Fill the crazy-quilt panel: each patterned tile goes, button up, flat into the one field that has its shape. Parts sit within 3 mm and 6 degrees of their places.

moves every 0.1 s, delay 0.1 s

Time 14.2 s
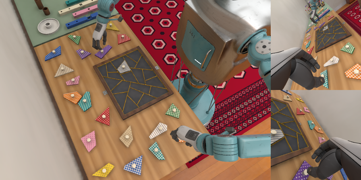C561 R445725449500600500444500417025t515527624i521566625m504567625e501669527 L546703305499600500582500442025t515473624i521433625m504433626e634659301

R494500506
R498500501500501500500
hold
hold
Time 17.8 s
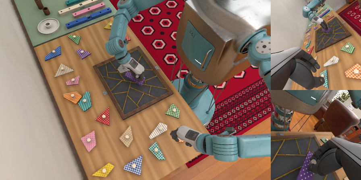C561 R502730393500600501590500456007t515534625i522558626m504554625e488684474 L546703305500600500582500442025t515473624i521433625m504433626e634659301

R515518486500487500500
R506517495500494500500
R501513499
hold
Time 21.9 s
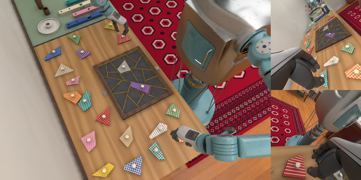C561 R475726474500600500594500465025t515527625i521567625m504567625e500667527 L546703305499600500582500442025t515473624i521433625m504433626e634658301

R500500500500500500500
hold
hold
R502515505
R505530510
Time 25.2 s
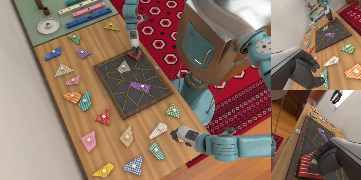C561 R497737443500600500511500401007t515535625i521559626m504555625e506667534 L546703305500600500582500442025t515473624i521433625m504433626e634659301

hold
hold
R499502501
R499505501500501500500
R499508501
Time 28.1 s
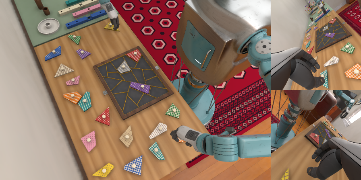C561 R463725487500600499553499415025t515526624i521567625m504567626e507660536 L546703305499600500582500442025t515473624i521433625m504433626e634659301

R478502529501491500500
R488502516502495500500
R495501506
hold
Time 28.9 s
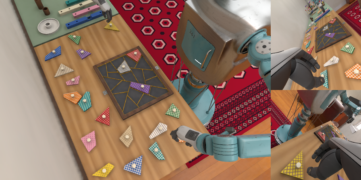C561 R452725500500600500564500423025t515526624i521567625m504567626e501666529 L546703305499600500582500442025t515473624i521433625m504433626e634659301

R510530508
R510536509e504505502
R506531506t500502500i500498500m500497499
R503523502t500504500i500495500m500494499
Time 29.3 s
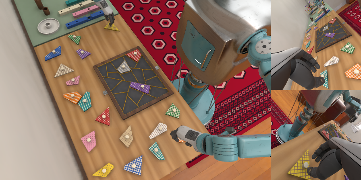C561 R455735503500600500564500423025t515526624i521567625m504567626e502667530 L546703305499600500582500442025t515473624i521433625m504433626e634659301

R501514501500499500500m500495500
R500506500t500503500i500495500m500496500
R500502500t500503500i500495500m500496500
Rt500503500i500495500m500495500
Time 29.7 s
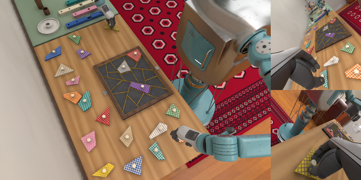C561 R456742503500600500564500424016t515530624i521561625m504561625e502670528 L546703305499600500582500442025t515473624i521433625m504433626e634659301

Rt500503500i500495500
Rt500504500i500495500m500495500
Rt500499500i500500499m500495500
Ri500500499m500495500
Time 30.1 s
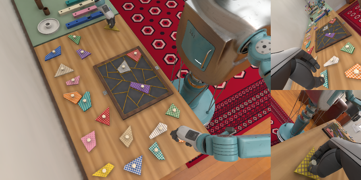C561 R456742503500600500564500424009t516532625i521558626m504556625e502670528 L546703305499600500582500442025t515473624i521433625m504433626e634659301

R500496500t500502500i500497499m499500500
R500490500t500507499i500495500
R500481498500501500500
R501474493500502500500i500495499m500499500
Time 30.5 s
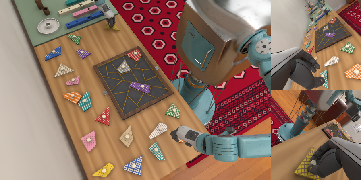C561 R456740503500600500564500424009t515532625i521557626m504554625e502669529 L546703305500600500582500442025t515473624i521433625m504433626e634659301

R503473479500504500500m501499499
R506478461500507500500
R509486445500509500500i499495498
R511494436499511500500
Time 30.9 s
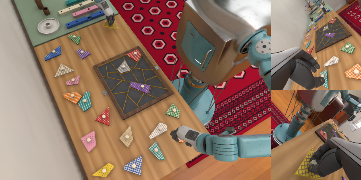C561 R458729492500600501558501419007t515533625i522556626m504554625e504664532 L546703305500600500582500442025t515473624i521433625m504433626e634659301

R511498433499512500500
R511500432499512500500e491508489
R511500431499512500500e487509484
R511500430499512500500
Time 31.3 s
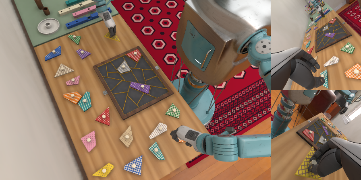C561 R463728464500600501544501410007t515533625i521556626m504554625e501667528 L546703305500600500582500442025t515473624i521433625m504433626e634658301

R512501431499512500500t502505499
R512501431499513500500
R511500431499513500500
R511499431500512500500
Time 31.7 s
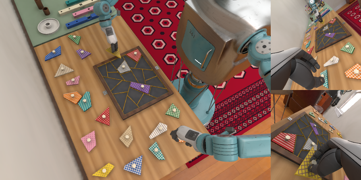C561 R467729439500600500530501405007t515533625i521556626m504554625e496672520 L546703305500600500582500442025t515473624i521433625m504433626e634658301

R511500432500512500500
R511500432499513500500e484511453
R511500432499513500500
R511500432499512500500
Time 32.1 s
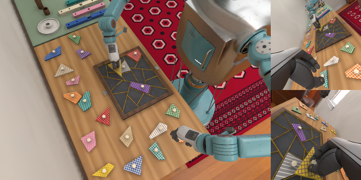C561 R473728407500600500510500401007t516533625i521556626m504554625e488679496 L546703305500600500582500442025t515473624i521433625m504433626e634659301

R511501433500512500500
R510503436500512500500
R509508446500510501500
R506516462500507501500
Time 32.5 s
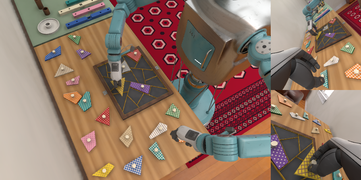C561 R478729380500600500494500400007t516533625i521556626m504554625e487683472 L546703305500600500582500442025t515473624i521433625m504433626e634659301

R503519479500504500500
R500519493
R500513499
R500506501
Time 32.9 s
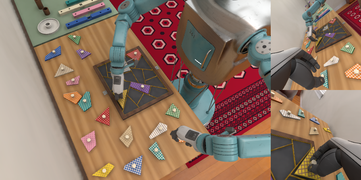C561 R479735372500600501489501401007t516533625i521556626m504554625e489686467 L546703305500600500582500442025t515473624i521433625m504433626e634659301

hold
hold
hold
R499503500500502500500
R499505499500504500500
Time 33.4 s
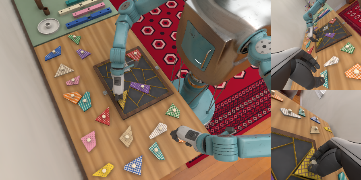C561 R479737372500600500489500401007t516533625i521556626m504554625e490687467 L546703305499600500582500442025t515473624i521433625m504433626e634659301

R499508499
R499509500
R500507500
hold
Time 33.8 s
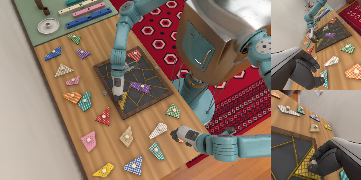C561 R479740372500600500486500401007t516533625i521556626m504554625e491688467 L546703305500600500582500442025t515473624i521433625m504433626e634659301

hold
Rt501504499i500497499
R500501501t500501500i500499500
Rt500499500i500501500m500501500
Rt500498500i500502500m500502500
R501501500t500498500i500502500m500502500
R501500500t500497500i500503500m500503500
R500497500t500494500i500508500m500507500
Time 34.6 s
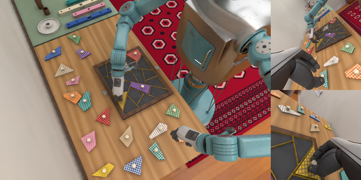C561 R479740372500600500486500401010t516531625i521558626m504556625e491688467 L546703305499600500582500442025t515473624i521433625m504433626e634659301

R499493502500501500500t500491499i500511499m500510500
R494485508499503500500t500495499i500508499
R487480518499506500500t499500500i500503500e492488519
R476478533500510500500t500502500
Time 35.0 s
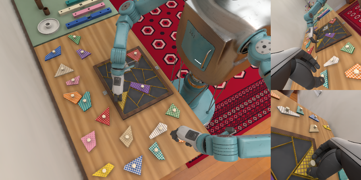C561 R477736374500600500483500401028t515524624i521568625m504566625e489686471 L546703305499600500582500442025t515473624i521433625m504433626e634658301

R468480547501514500500
R463483554500516500500t500501500
R461487556500517500500
R460490557500517500500
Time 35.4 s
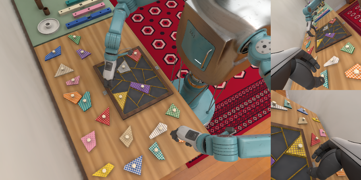C561 R464728393500600500463500407026t515526624i521567625m504567625e487681489 L546703305499600500582500442025t515473624i521433625m504433626e634658301

R460493557500517500500
R460496557500517500500
R461499557501517500500e507487533
R461501557501517500500
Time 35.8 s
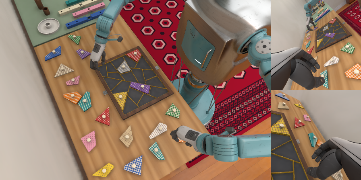C561 R449725414500600499444499417026t515526624i521567625m504567625e489678502 L546703305499600500582500442025t515473624i521433625m504433626e634658301

R460500557500518500500
R460500557500518500500
R460500557500517500500
R461500557500517500500
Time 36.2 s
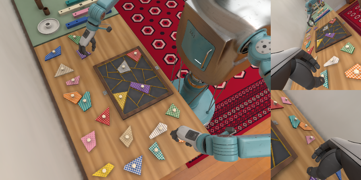C561 R430725440500600500423500436026t515526624i521567625m504567625e493673514 L546703305499600500582500442025t515473624i521433625m504433626e634658301

R461500557501517500500
R460500556501517501500
R461500556501517501500e498494500
R463500553500516500500e496495496
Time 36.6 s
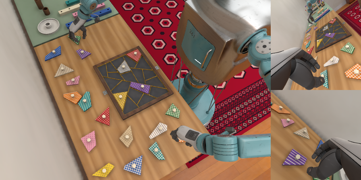C561 R415726461500600500411500454026t515526624i521567625m504567625e493672516 L546703305499600500582500442025t515473624i521433625m504433626e634658301

R468499547500514500500e494497492
R478500531500510500500
R488500516501506501500
R495501506
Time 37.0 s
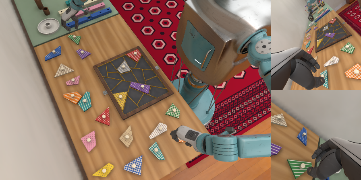C561 R402725480501600499404500473026t515526624i521567625m504567625e491670514 L546702305500600500582500442025t515473624i521433625m504433626e634658301

hold
hold
hold
R501515494
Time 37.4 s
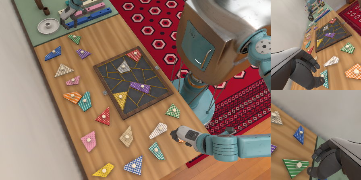C561 R400725481500600500403500475026t515526624i521567625m504567625e491670513 L546703305499600500582500442025t515473624i521433625m504433626e634659301

R502529490
R502536489
R501532493t500502500i500497500m500498500
R501523497t500505500i500495500m500496500
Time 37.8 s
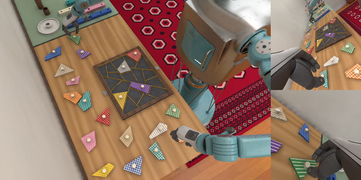C561 R401737478500600500403500475025t515526624i521567625m504567625e491674510 L546703305500600500582500442025t515473624i521433625m504433626e634659301

R500514499i500495500m500496500
R500506500t500504500i500495500m500496500
Rt500504500i500495500m500496500
Rt500504500i500494500m500496500
